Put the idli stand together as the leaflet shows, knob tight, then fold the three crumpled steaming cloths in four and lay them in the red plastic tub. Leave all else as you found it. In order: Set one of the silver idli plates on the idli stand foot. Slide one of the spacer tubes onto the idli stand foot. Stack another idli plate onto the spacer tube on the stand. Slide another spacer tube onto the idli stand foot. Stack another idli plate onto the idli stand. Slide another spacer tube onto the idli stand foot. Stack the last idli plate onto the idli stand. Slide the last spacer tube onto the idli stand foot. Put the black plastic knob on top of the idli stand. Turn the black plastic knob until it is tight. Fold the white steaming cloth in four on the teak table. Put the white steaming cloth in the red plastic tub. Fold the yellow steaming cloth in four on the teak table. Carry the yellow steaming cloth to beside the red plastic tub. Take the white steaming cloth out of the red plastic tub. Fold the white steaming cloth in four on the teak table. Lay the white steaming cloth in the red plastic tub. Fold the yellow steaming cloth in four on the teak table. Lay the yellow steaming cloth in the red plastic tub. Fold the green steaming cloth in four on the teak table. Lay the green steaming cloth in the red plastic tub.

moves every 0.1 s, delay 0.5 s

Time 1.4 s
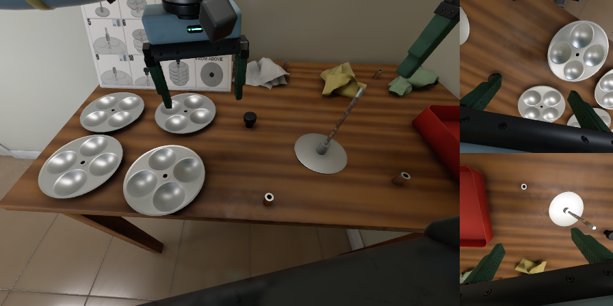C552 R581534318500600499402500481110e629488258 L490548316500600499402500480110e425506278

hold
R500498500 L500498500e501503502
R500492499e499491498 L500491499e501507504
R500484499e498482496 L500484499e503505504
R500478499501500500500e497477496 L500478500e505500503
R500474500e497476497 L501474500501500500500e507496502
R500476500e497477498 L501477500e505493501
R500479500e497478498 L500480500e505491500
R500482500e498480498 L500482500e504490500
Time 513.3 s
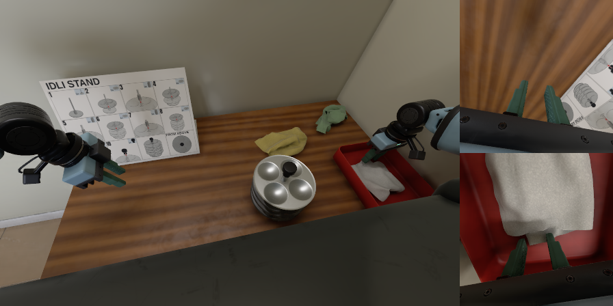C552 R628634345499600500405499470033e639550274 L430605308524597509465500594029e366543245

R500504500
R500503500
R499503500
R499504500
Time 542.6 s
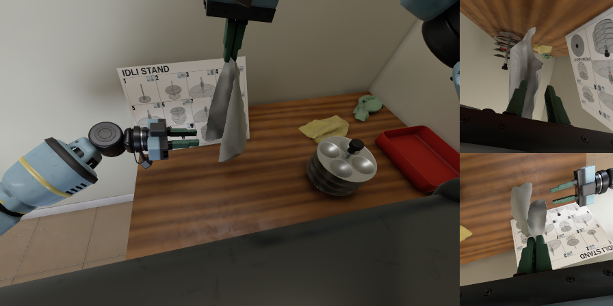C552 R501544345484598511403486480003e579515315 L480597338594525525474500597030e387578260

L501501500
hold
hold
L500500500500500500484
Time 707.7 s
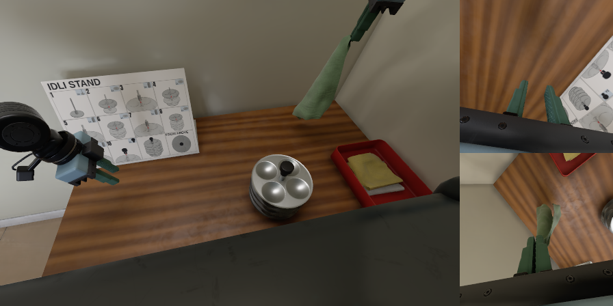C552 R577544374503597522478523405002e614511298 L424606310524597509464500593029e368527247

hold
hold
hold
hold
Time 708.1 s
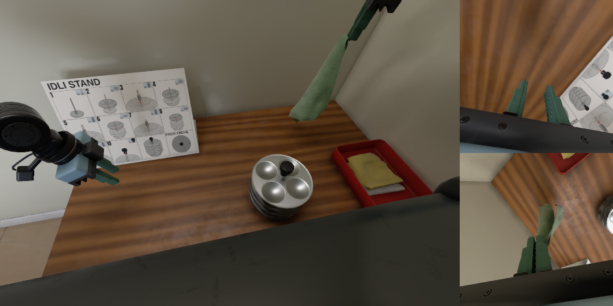C552 R575544374503598522479522405002e614511299 L424606310524597509464500593029e368527247

hold
hold
hold
hold
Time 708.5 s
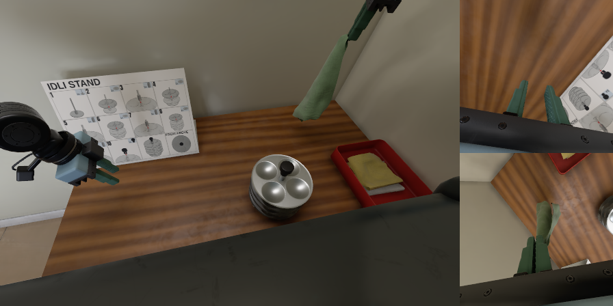C552 R575544374503598521479522405002e614511299 L424606310524597509464500593029e368527247

hold
hold
hold
hold
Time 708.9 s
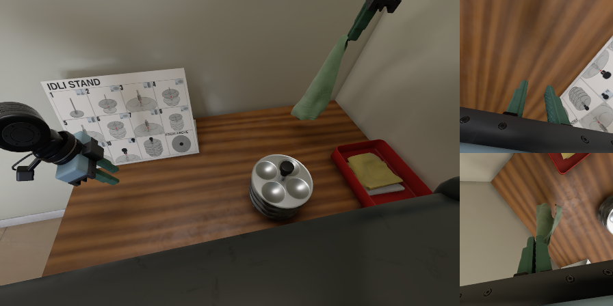C552 R575544374503598521479522405002e614511299 L424606310524597509464500593029e368527247

hold
hold
hold
hold
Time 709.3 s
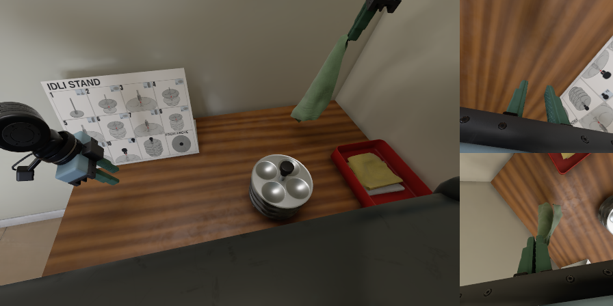C552 R575544374503598521479522405002e614511299 L424606310524597509464500593029e368527247

hold
hold
hold
hold
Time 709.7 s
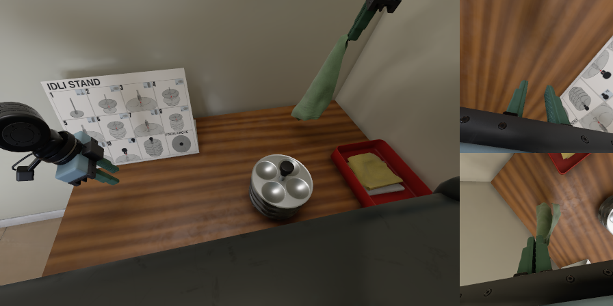C552 R575544374503598521479522405002e614511299 L424606310524597509464500593029e368527247

hold
hold
hold
hold
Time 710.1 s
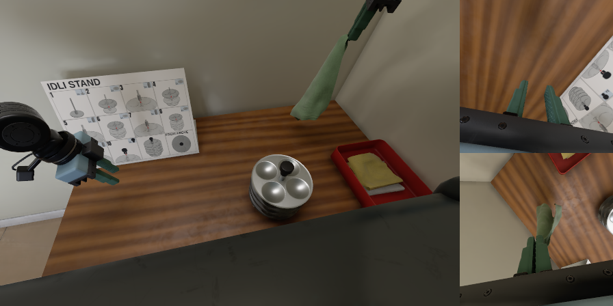C552 R575544374503598521479522405002e614511299 L424606310524597509464500593029e368527247

hold
hold
hold
hold
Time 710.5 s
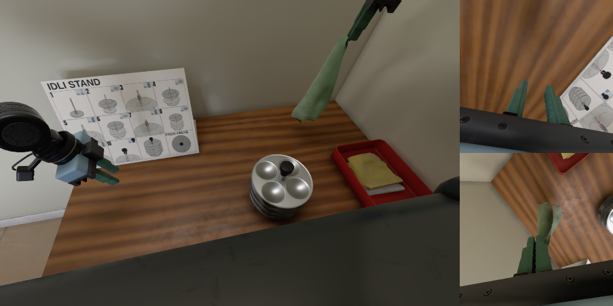C552 R575544374503598521479522405002e614511299 L424606310524597509464500593029e368527247

hold
hold
hold
hold
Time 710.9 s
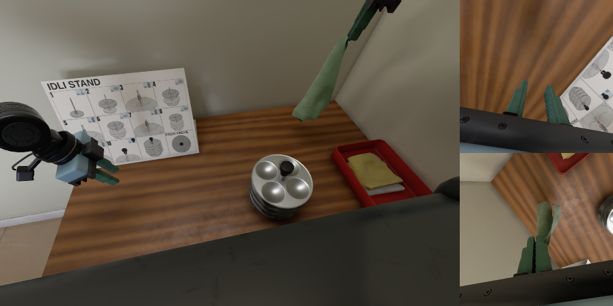C552 R575544374503598521479522405002e614511299 L424606310524597509464500593029e368527247

hold
hold
hold
hold
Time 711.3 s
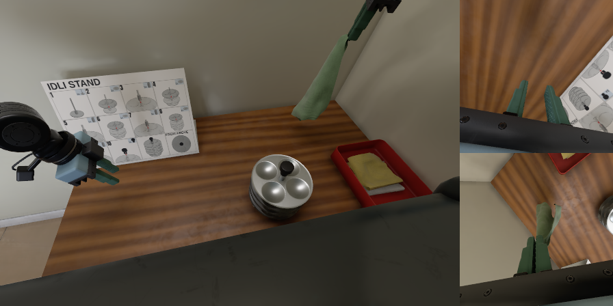C552 R575544374503598521479522405002e614511299 L424606310524597509464500593029e368527247

hold
hold
hold
hold
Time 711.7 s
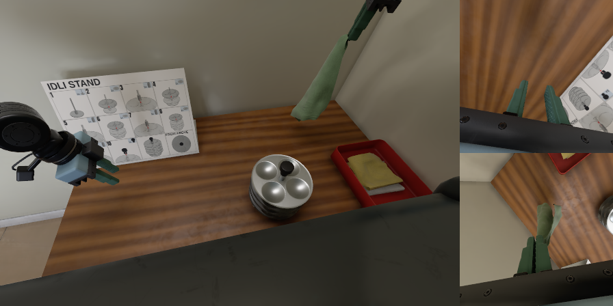C552 R575544374503598521479522405002e614511299 L424606310524597509464500593029e368527247

hold
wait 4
R499499499501499500500
R493499497500498500500
R486499495500497500500
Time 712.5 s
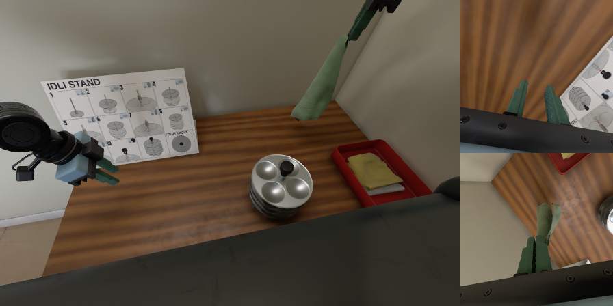C552 R575544374503598521479522405002e614511299 L424606310524597509464500593029e368527247

R479499493500495500500
R475498491500494500500
R472498490500493499500e492494503
R471499489499493499500e491493503
R470498489499493500500e490494504
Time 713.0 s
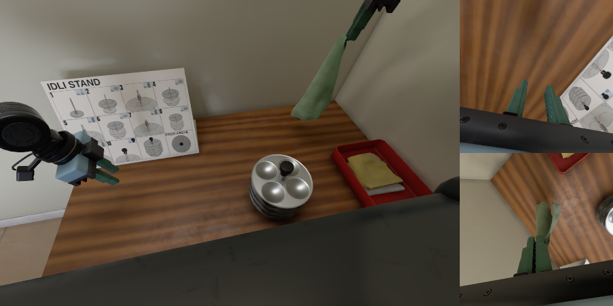C552 R572544373502598522481522404002e613511299 L424606310524597509464500593029e368527247

R471498489500492500500
R471500489500492499500
R471498489500493500500
R470500488499493500500
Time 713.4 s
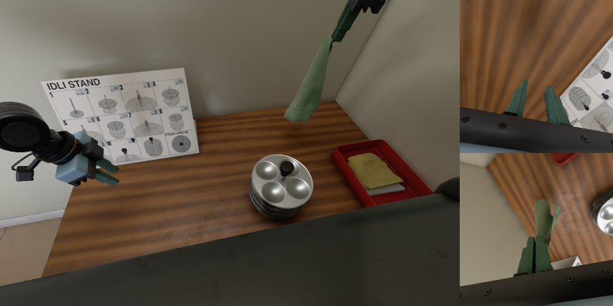C552 R560543368501598522491522403002e610509300 L424606310524597509464500593029e368527247

R471500488499494500500
R471500488499494500500e486494505
R471500488500494500500e484492505
R471500488500494499500e484494505
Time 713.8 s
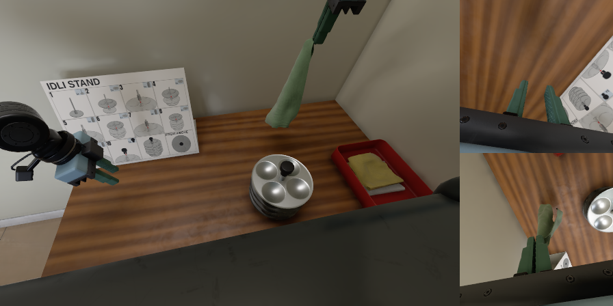C552 R547542363499598522503522402002e606507302 L424606310524597509464500593029e368527247

R471500488499494499500e482495506
R471500488499494500500e483495505
R472500488500494500500
R474500489500495500500
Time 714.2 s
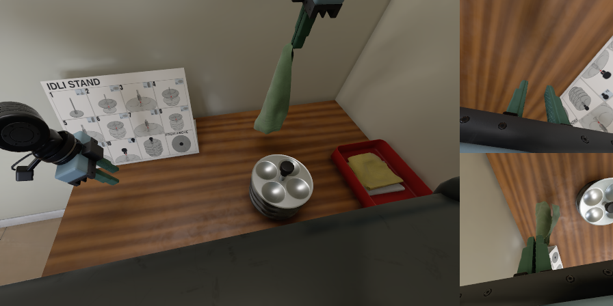C552 R535542358498598521512521403002e599505304 L424606310524597509464500593029e368527247

R477500490500496500500
R482500492499496500500
R488500495499497500500
R494500497
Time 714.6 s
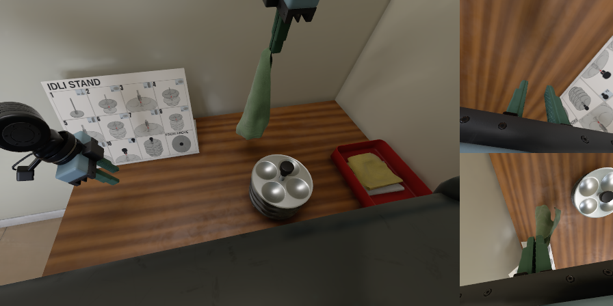C552 R522543352497598520521520404002e592503307 L424606310524597509464500593029e368527247

hold
R500500500
hold
hold
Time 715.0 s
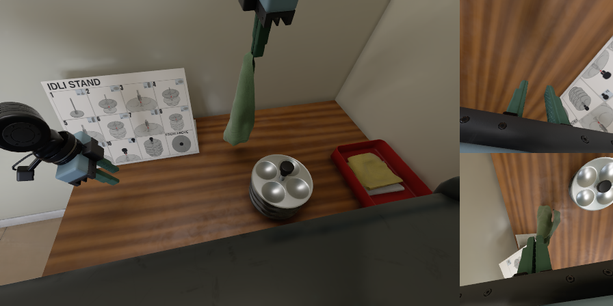C552 R514542349496598519527519406002e587502308 L424606310524597509464500593029e368527247

hold
B500502500
B499507500
B498513500
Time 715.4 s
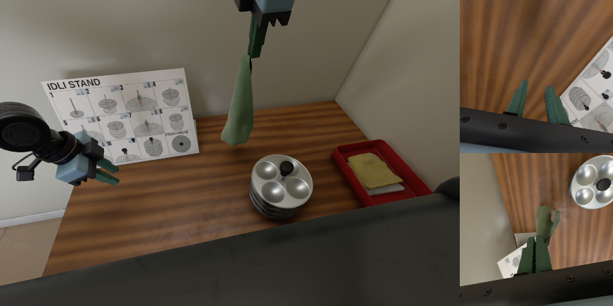C552 R513543348496598519527519406002e586502308 L424606310524597509464500593029e368527247

B497518500
B496522500
B496526500
B496530500
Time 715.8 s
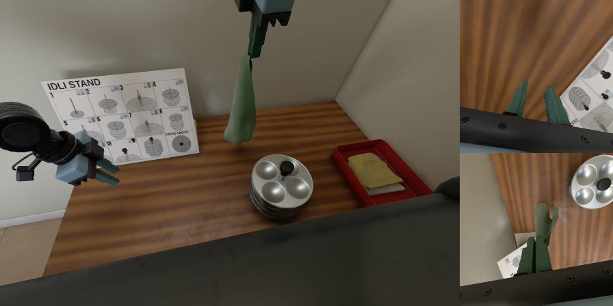C552 R513543348496598519527519405002e586502308 L424606310524597509464500593029e367527246

B495533500
B495535501
B495535501
B495535500
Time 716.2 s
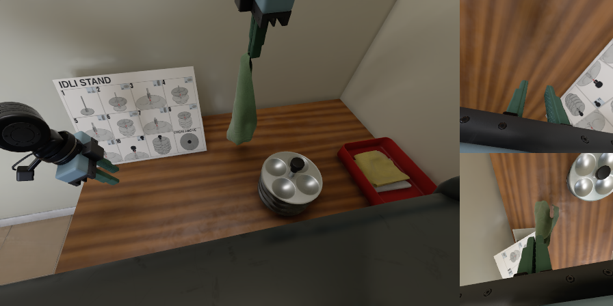C552 R513543348496598519527519406002e586502308 L424606310524597509464500593029e367527247

B494535500
B494534500
B495532500
B496528500
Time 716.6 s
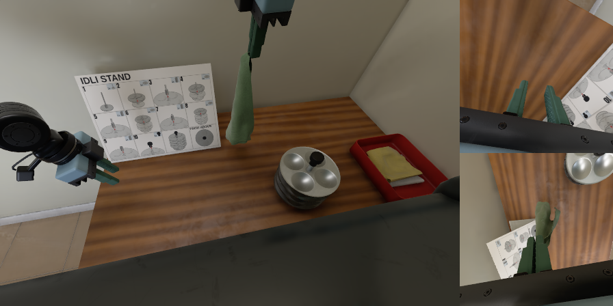C552 R513542348496598519527519406002e587502308 L424606310524597509464500593029e368527247

B497525500
B497521500
B497516500
B498511500
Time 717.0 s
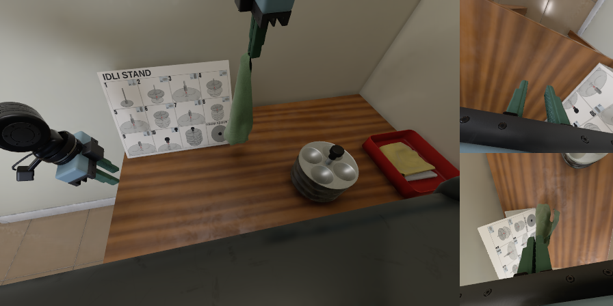C552 R513542348496598519527519406002e587502309 L424606310524597509464500593029e368527247

B499506500
hold
hold
hold
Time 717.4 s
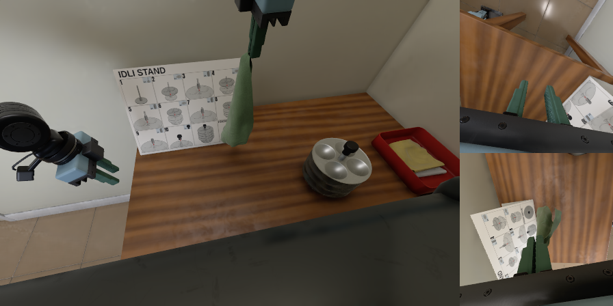C552 R513543348496598519527519405002e587502308 L424606310524597509464500593029e368527247

hold
hold
hold
hold
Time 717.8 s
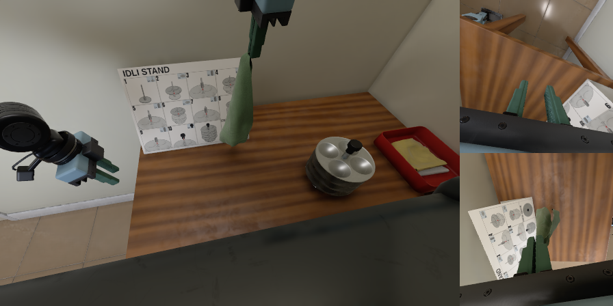C552 R513543348496598519527519405002e586502308 L424606310524597509464500593029e368527247

hold
hold
hold
hold
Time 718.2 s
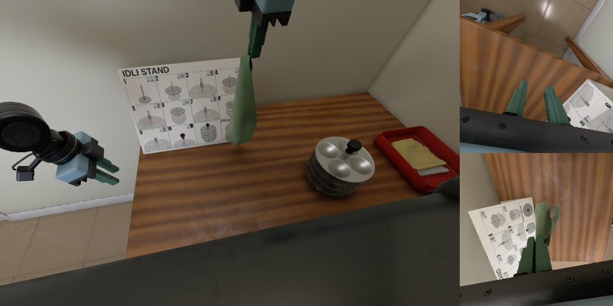C552 R513543348496598519527519406002e586502308 L424606310524597509464500593029e368527247

L507498504501500496500
L514496508503501492500
L520495512504502488500
L525494515505502485500
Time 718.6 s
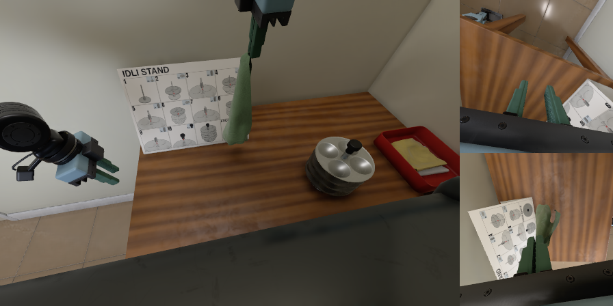C552 R513543348496598519527519406002e586502308 L424606310524597509464500593029e368527247

L528494515506502484500
L530494515506502483500e502511506
L531495515506502483500
L532495516506502483500
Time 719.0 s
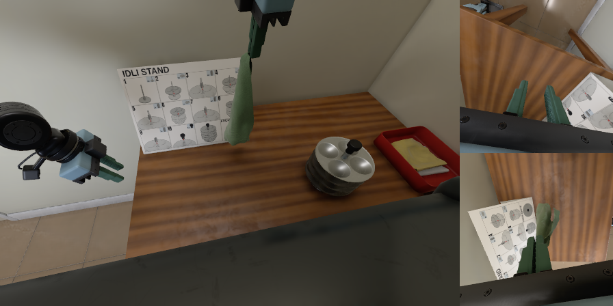C552 R513543348496598519527519406002e586502308 L430605313535593512466501594029e368529248

L532496515506501483500
L532497514506501482500
L533499513506501482500
L533500513505501483500e509530510
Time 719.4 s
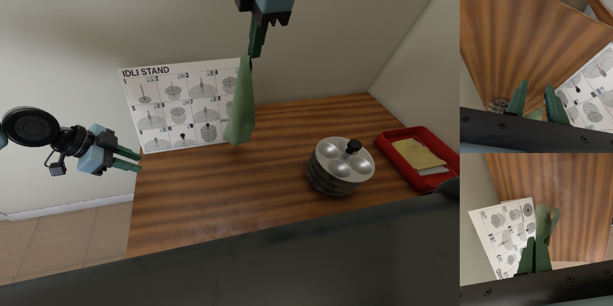C552 R513543348496598519527519406002e586502308 L443602320557580518469501595029e369535251

L533501513505501483500e512532511
L534502513505501482500e514538509
L531503511505501484500
L527503508504501487500
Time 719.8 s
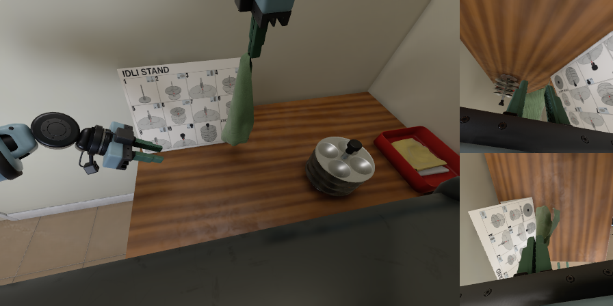C552 R513543348496598519527519406002e586502308 L457601327576561523471500596029e371546255

L521502506503501489500e516536500
L515502505503500492500e514531498
L508502503e508518498
L503501500500500498500e503506499
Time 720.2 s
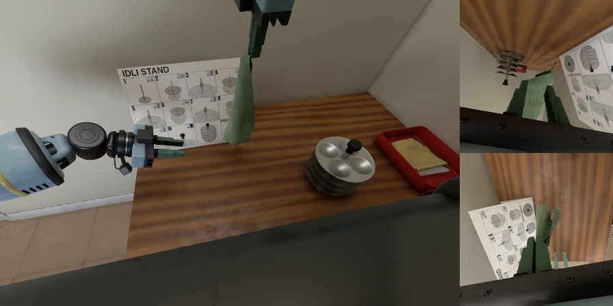C552 R513542348496598519527519406002e586502308 L471601332589538525473500596029e377561259

L500500500500500499500
hold
hold
hold
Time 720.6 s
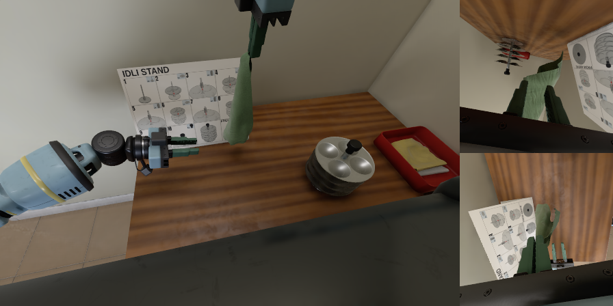C552 R513543348496598519527519406002e586502308 L478602335593526526473500596029e383574259

hold
hold
hold
hold
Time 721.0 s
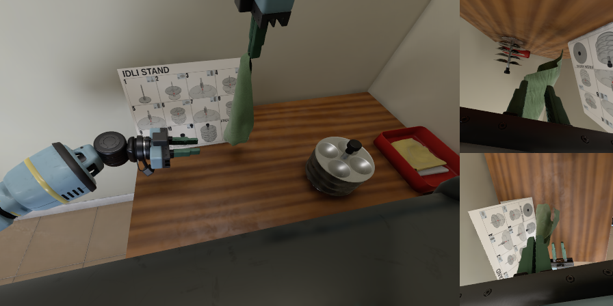C552 R513543348496598519527519405002e586502308 L478603335593526526473500596029e383574259

hold
hold
hold
hold
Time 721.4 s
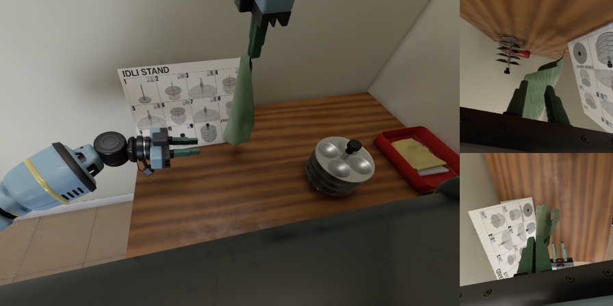C552 R513543348496598519527519406002e586502308 L478603335593526526473500596029e383574259

R500500500500504501500
R500500500500509502500
R501500500499513502500
R501500500499515503500
R500500500499516503500
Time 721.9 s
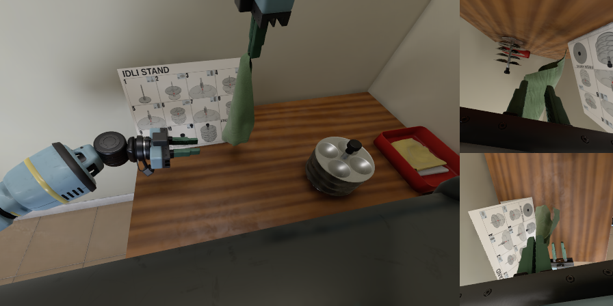C552 R513543348496598519527519406002e586502308 L478603335593526526473500596029e383574259

R500500500499517503500
R500500500499518503500
R500500501499518504500e500496498
R500500501499518504500
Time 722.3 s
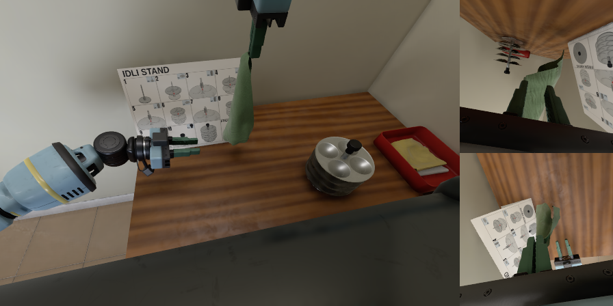C552 R514543348496598519508519402002e586502308 L478603335593526526473500596029e383574259

R500500500499518503500
R500501500499518503500
R500500500500517504500
R500500500500517504500
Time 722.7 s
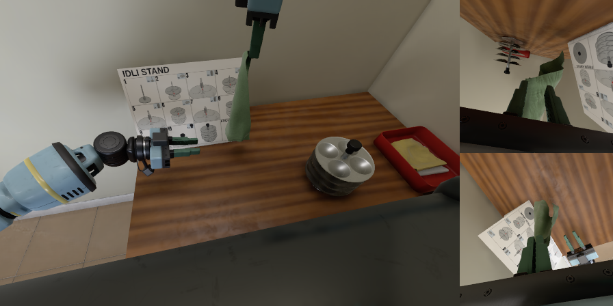C552 R514543349496598518481517403002e586501308 L478603335593526526473500596029e383574259

R500499500499518503500e499495497
R500500500499518503500
R500500500499517503500
R500499500499518504500
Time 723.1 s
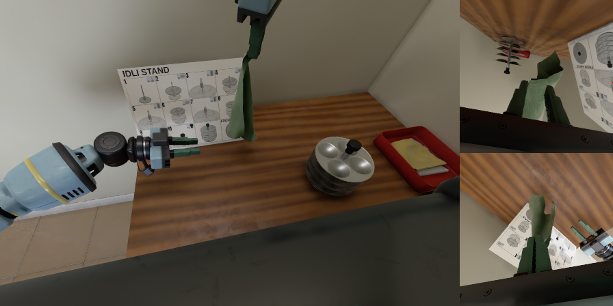C552 R514543349496598519454515412002e586501307 L478603335593526526473500596029e383574259

R500500500499518504500
R500500500499518503500
R500500500499518503500e499496498
R500500500499517504500
